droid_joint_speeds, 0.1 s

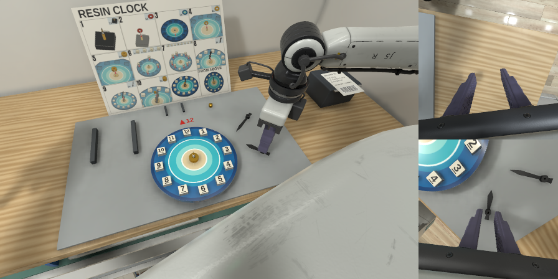R joints 91 82 -97 131 -94 85 20, 325 -334 47, 0 0 -100, 48 -88 0, 25. L joints 111 51 -110 89 -77 86 -142, 505 316 127, 1 0 -100, -5 100 0, 50. Torso joints 359. Base. Head -32 52. Camera 134 -40 471, 52 -33 -79, -53 -85 0

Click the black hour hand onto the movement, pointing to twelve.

[-0.07, 0.00, -0.04, -0.01, -0.08, -0.08, 0.00, 0.81, 0.00, 0.00, 0.00, 0.00, 0.00, 0.00, 0.00, 0.61, 0.000, 0.000, 0.000, 0.00, 0.00, 0.00]
